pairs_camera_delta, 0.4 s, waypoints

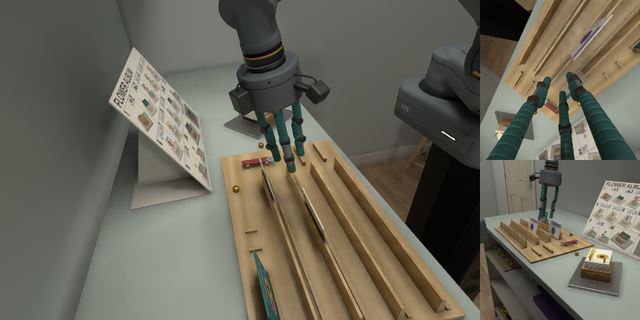R 98 -7 581, 29 73 62, 1 64 -77, 40. Camera 461, -9 -81 -58

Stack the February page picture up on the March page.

position x=+18 y=+65 z=-80 rotation rx=+4.1 ry=+17.2 rz=+10.4 grip=-9
